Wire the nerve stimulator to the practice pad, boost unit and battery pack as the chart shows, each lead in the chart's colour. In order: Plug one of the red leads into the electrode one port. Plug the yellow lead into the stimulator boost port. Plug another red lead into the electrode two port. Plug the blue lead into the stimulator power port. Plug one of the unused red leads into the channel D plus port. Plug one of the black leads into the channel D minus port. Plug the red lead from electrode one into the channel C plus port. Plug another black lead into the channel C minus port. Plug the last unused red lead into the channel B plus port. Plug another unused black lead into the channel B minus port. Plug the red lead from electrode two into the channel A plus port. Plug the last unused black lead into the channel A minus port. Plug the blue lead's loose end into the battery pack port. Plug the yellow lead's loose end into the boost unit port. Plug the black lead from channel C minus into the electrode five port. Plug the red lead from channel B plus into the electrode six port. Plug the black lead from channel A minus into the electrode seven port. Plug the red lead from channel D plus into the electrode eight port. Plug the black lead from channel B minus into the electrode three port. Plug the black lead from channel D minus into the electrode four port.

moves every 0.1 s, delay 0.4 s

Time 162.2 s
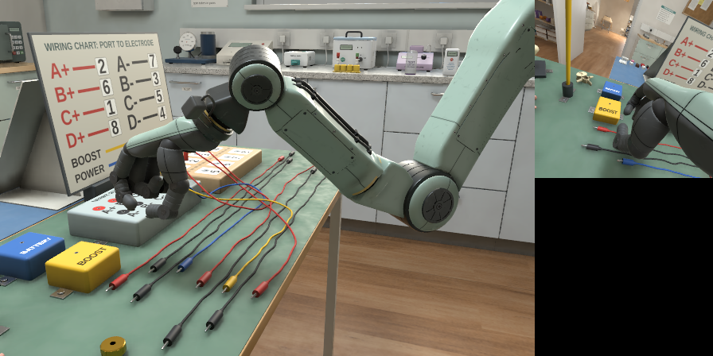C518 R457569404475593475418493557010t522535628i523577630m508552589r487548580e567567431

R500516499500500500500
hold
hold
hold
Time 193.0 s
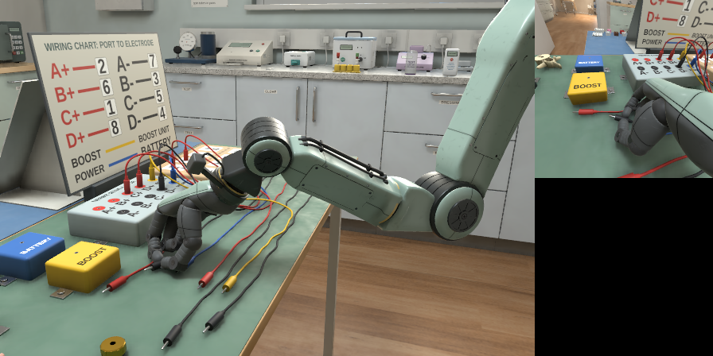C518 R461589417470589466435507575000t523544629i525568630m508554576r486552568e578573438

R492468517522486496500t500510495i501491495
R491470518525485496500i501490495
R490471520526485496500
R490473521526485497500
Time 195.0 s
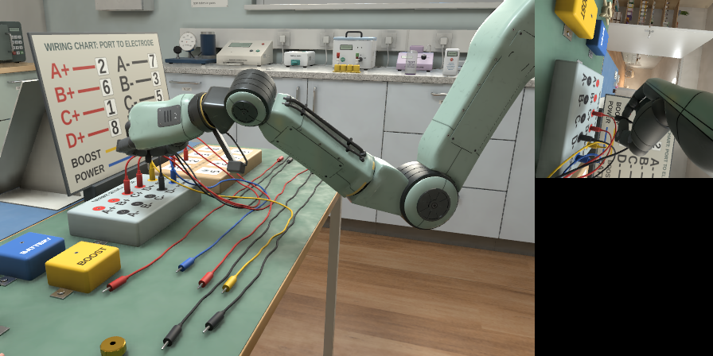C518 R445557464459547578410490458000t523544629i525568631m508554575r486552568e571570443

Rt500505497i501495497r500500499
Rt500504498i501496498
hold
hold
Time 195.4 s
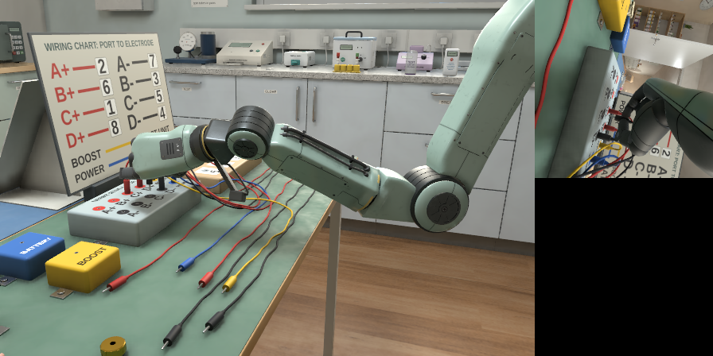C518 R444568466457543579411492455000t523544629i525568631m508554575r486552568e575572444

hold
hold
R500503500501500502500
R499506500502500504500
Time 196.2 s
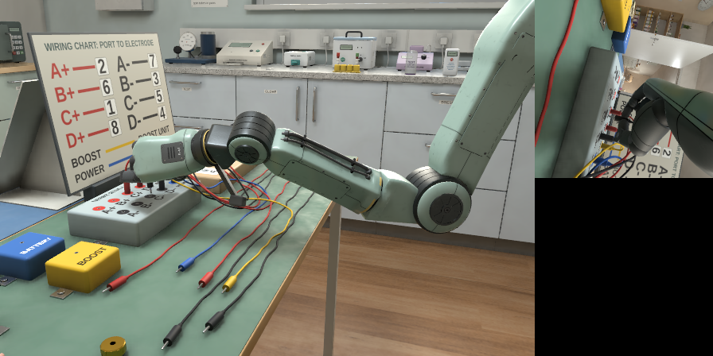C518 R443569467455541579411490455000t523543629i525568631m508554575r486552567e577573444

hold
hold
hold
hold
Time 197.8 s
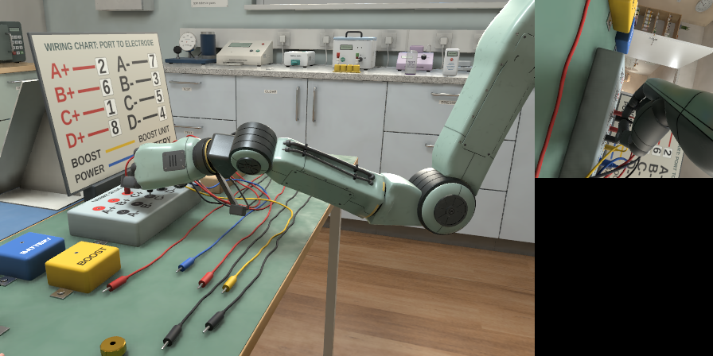C518 R444571467455541580411489455000t522544629i524568631m508554576r486551568e578573444

R500505499t503518491i503483490
R500506499i502483489m500500499
R501509500
R501512500
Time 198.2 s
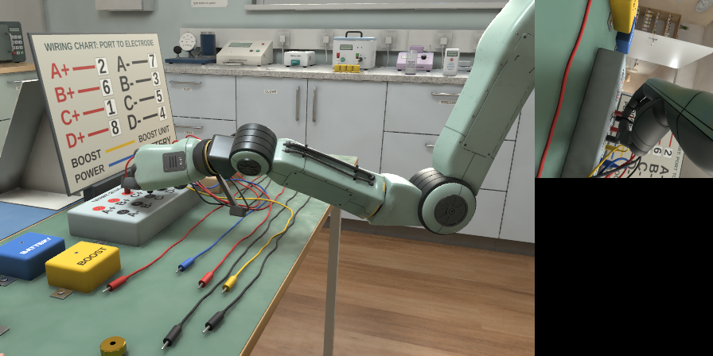C518 R443572467455541579411489455000t523544629i527568631m508554576r486552568e578573444

R500514501
R500515501
R500515500
R500512500
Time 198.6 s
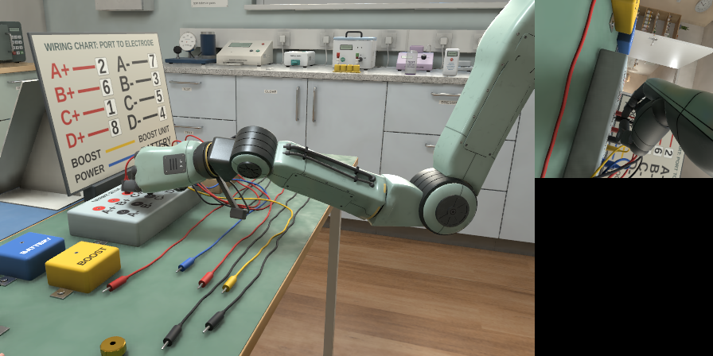C518 R444573466455540580411489455000t521544629i525568631m508554575r486552568e578573444

hold
Rt507516491
hold
Rt505513494i502487492
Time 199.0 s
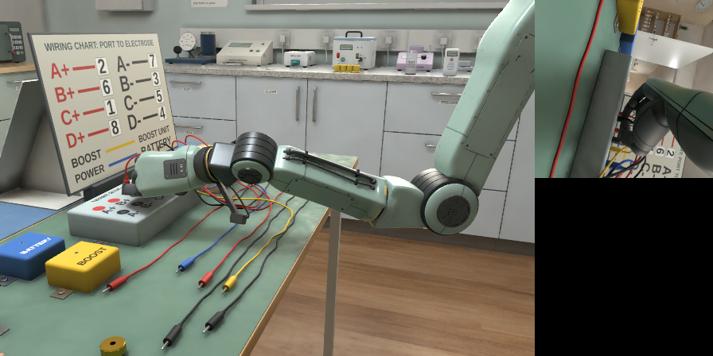C518 R444575466455540579411489455000t519545628i525568632m508554575r486552568e579573444

R500505500t502504498i501495498
R500500500t500499500i501500500
R500498499i500501500
R501497497t500499500
R503495493t500499500i500501500
R505494489t500497500i500503500
R506488486t501494500i499506499m500499505r500498504
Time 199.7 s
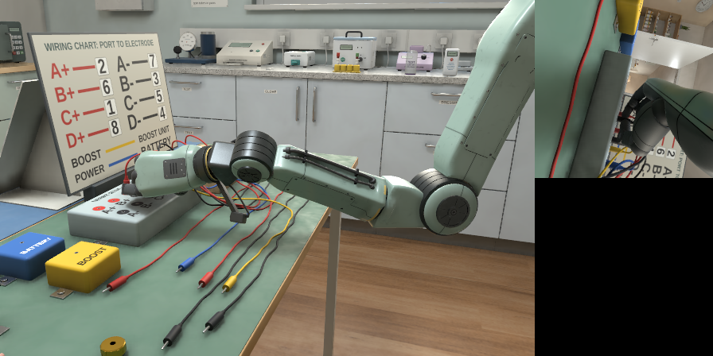C518 R444574466455541579411490455000t519543629i525569632m508554575r486552568e578573444

R506481482500499499500t502496500m500499507r500499506
R505475472498495496500m500500507r500499506
R503473461495490493500m500500507r500499506
R501476457493485489500t501500500m500500506r500498505
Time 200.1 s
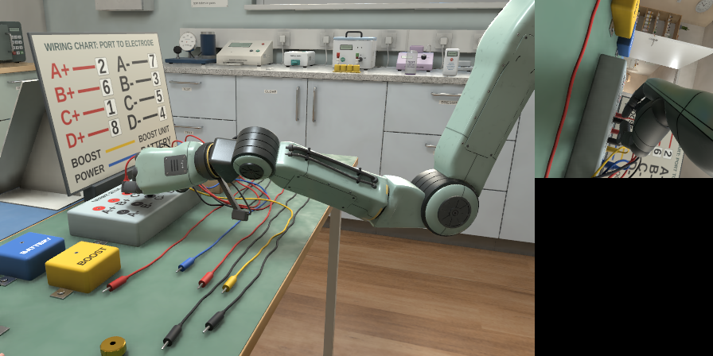C518 R446571462455541579411490455003t520540629i524572631m508554576r486551569e579573443

R500481456491481486500i500499500m500499505r500498504
R499488456490478485500m500500502r500499503
R499496455490477484500m500500502
R498507454489477484500
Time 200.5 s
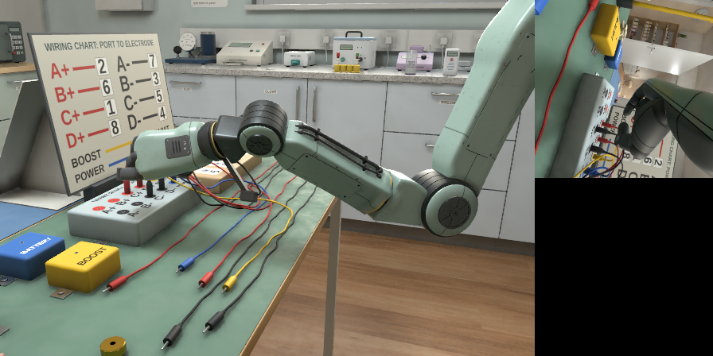C518 R447561449450548572416494446007t521538629i524575631m508553585r486550576e574571440

R497517453489478484500
R496527456489478484500
R495533461490480485500
R493539470493486490500
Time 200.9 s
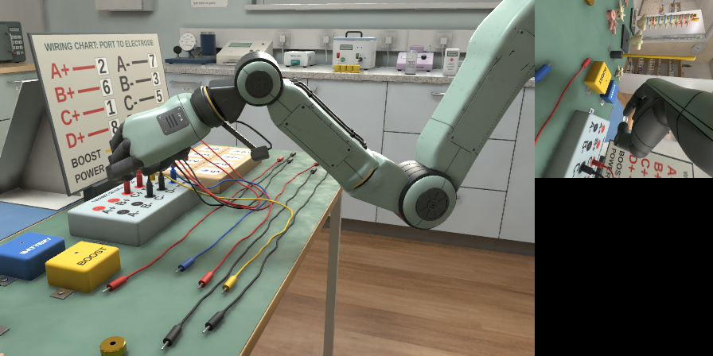C518 R447559425444570543441502419006t522538629i524575631m508553589r486548580e563566439

R492541478495492494500
R493536489
R493527498
R496516501
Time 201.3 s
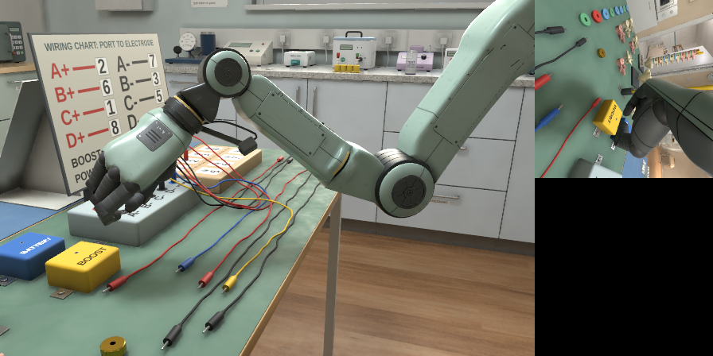C518 R446570409450584521464502407006t522538629i524574631m508553590r486548580e555562439

hold
hold
R500501500500499500500
hold
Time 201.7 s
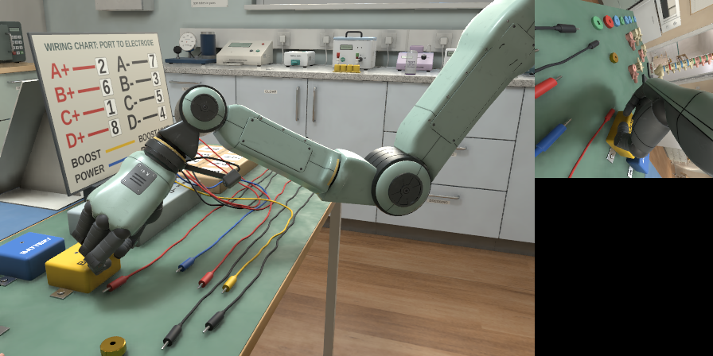C518 R443584405453587516468500405006t522538629i524574631m508553590r486548580e556562439

hold
R500505500t500501500i500498500
R500509500t500504500i501495500
R500511500i501495500
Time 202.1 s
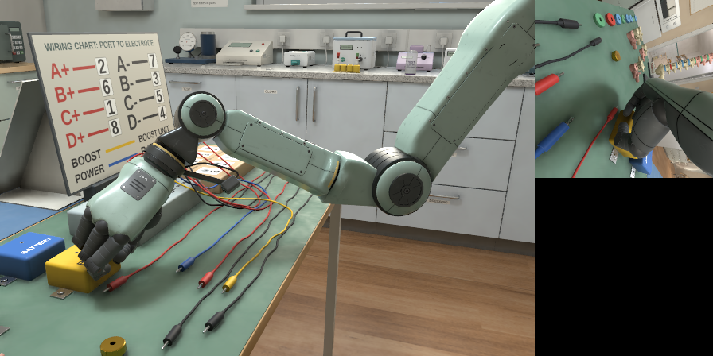C518 R443584405453587516469500405006t522538629i524574631m508553590r486548580e555562439

R500510500t500504500i500495500
R500508500t500503500i500497500
R501506499t500503500
R504506498500501500500t501502498i501496498m499500499r500500499
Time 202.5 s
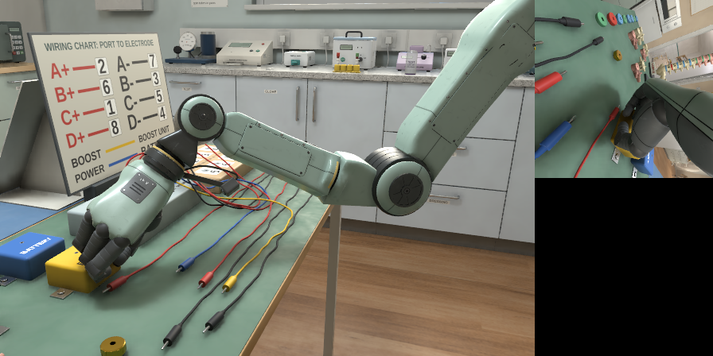C518 R443586405453587516469500405002t522541629i524571631m508553590r486548580e556562439

R507504498t501505497i501493497m500500496r500500496
R510503496t500500501i500501500m499500500r501500500
R512501495m500500502r500500501
R514501495r500500502
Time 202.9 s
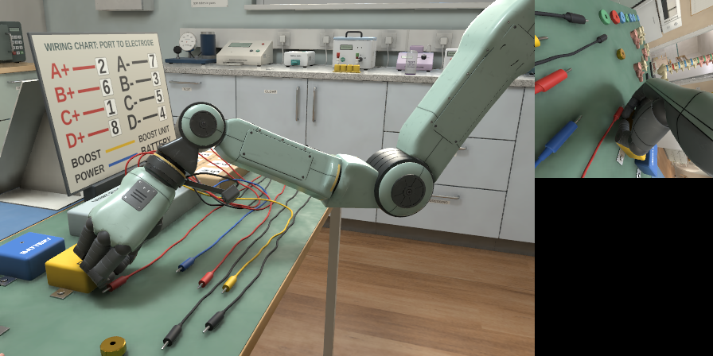C518 R444589405452587515469500405000t522544629i525567631m508553590r486548580e558563439

R513501495
R511502496
R508501497
R504495498
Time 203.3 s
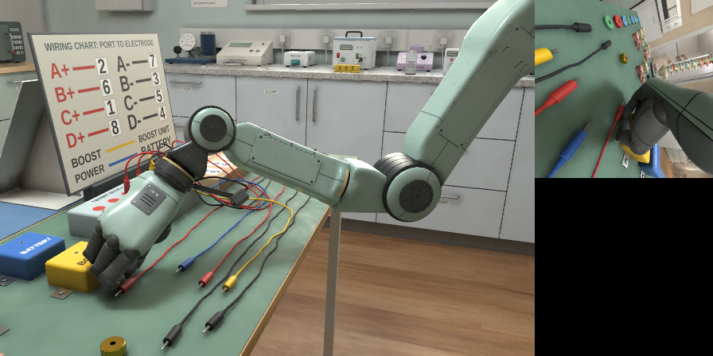C518 R449589403452587516468500405000t523545629i525567630m508553590r487548579e562566439

R500489499
R499480500
R501475500
R501483499
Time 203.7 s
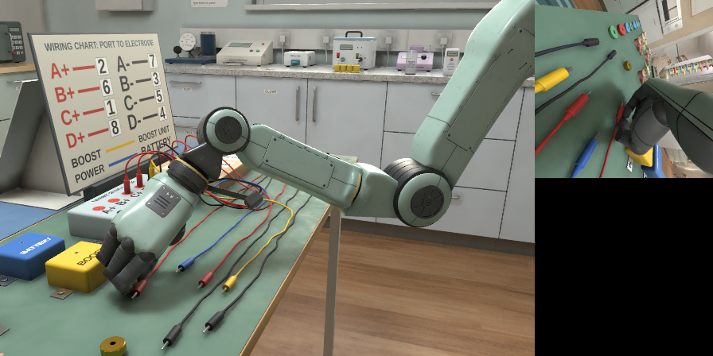C518 R453589402452587516468500405000t522545629i525568630m508553590r487548579e565567438

R501495499
hold
hold
hold
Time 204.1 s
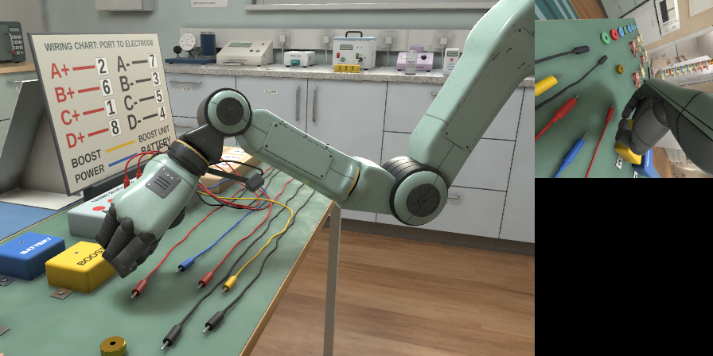C518 R453579402452586516468500405000t522545629i525568630m508553590r487548579e562566438

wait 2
R500501500496506499500t500496499i500504500
R500500499491513498500t500493499i499507500
R501499499488518497500t500490500i499509500
R502498499486521497500t500492500i499508500
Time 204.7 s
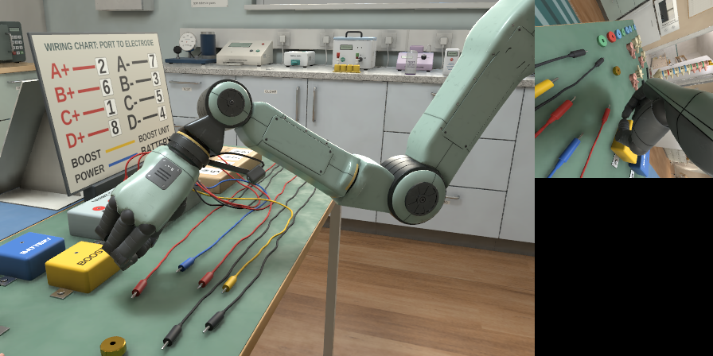C518 R453579401453587516468500405000t522545629i525568630m508553590r487548579e562566438

R502499499485522497500i499505500
R502499499485523497500t500498500
R501499499485524497500
R501500500485524497500
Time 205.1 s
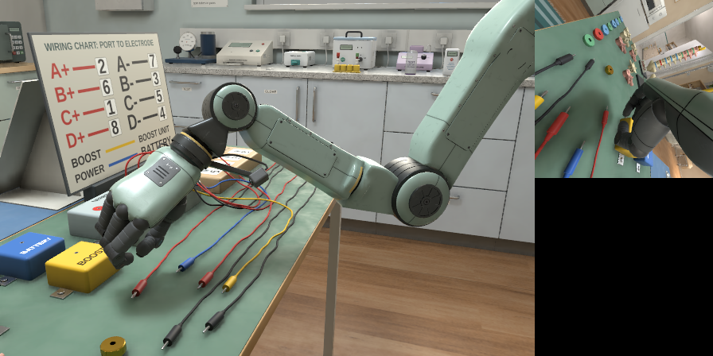C518 R454578401460591512445486418010t522535629i524577630m508553590r487548579e565567438

R501501500485524497500
R501500500484523497500
R501500500484523497500
R501501500485524496500
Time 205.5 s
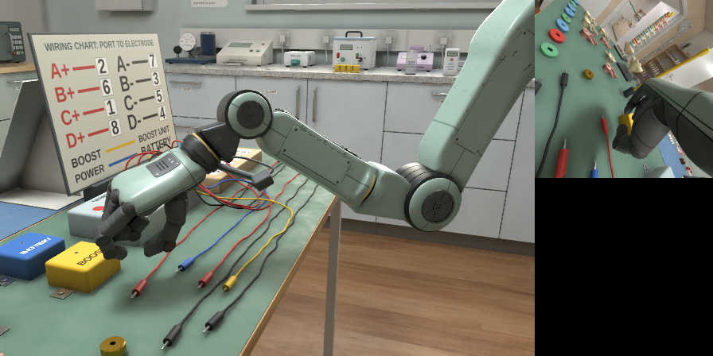C518 R455578401467594504422475443013t522534628i523579630m508553590r487548579e570570438

R501501500485524496500
R501501500485524497500
R502502500485524497500
R502502500485524496500
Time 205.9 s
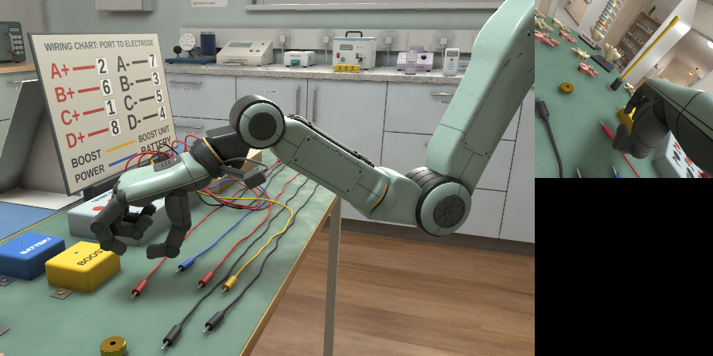C518 R455578400473596490405471486013t522534628i523579630m508553590r487548579e573571437

R501502501485523496500
R501503500485523497500
R502507499487521497500
R504511498489517497500
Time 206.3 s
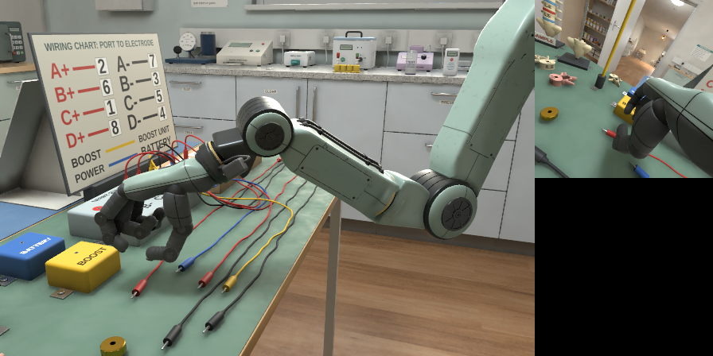C518 R456578400472594479405477523013t522534628i523579630m508553590r487548579e574571435

R503517499494509498500
R501521499
R500515500500500500500
R500506500
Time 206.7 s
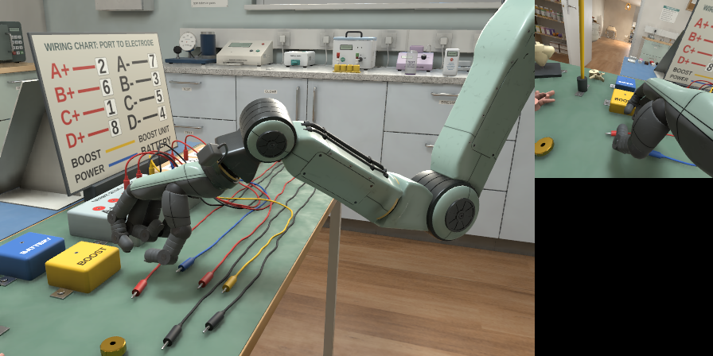C518 R457580400468589468419492558013t522534628i523579630m508553590r487548579e574571433

hold
hold
hold
hold
